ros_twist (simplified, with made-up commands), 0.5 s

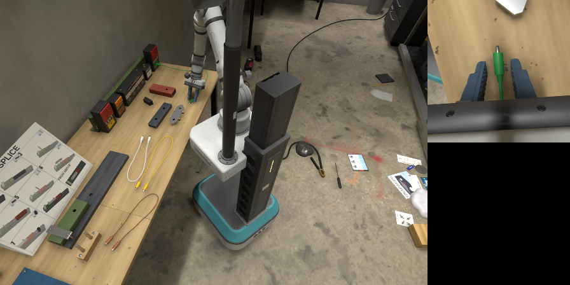R 416 16 18, -19 41 -89, 91 42 0, 30. Base. Camera -565 578 985, 51 -37 -77, -60 -80 -2

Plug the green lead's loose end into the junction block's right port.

twist: {linear: {x: -0.001, y: 0.002, z: -0.001}, angular: {x: -0.01, y: -0.01, z: 0.00}}
gripper: {position: 0.000}
cmd_vel: {linear: {x: 0.000, y: 0.000}, angular: {z: 0.000}}
